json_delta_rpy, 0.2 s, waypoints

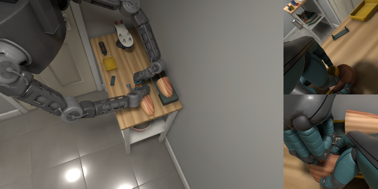R 451 152 32, -36 56 -75, 84 55 1, 46, tips 16 12 124, 21 72 125, 4 74 125, -13 74 121. L 441 157 82, 0 1 -100, 97 24 0, 11, tips 17 -28 124, 16 -64 125, 6 -44 69, -10 -42 61. Base. Camera 558 -513 1108, -7 49 -87, 98 21 4

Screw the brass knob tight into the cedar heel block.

{"right": {"position": {"x": 0.0, "y": 0.0, "z": -0.2}, "rotation": {"roll": -0.7, "pitch": -0.4, "yaw": 0.0}, "grip": 0.33, "thumb": {"thumb_x": 0.6, "thumb_y": 24.0, "thumb_z": -4.0}, "index": {"index_x": -0.5, "index_y": -11.0, "index_z": -2.5}, "middle": {"middle_x": -0.3, "middle_y": -8.0, "middle_z": -1.8}, "ring": {"ring_x": 0.2, "ring_y": -4.1, "ring_z": -0.9}}, "left": {"position": {"x": 0.1, "y": 0.5, "z": 0.9}, "rotation": {"roll": 0.0, "pitch": 0.1, "yaw": 0.8}, "grip": 0.00, "thumb": {"thumb_x": -2.0, "thumb_y": -11.3, "thumb_z": -3.0}, "index": {"index_x": 1.6, "index_y": 12.1, "index_z": -3.2}, "middle": {"middle_x": -0.1, "middle_y": 0.0, "middle_z": 0.2}, "ring": {"ring_x": 0.0, "ring_y": 0.0, "ring_z": 0.1}}, "base": {"forward": -0.3, "left": -0.3, "turn_left": 0.0}}
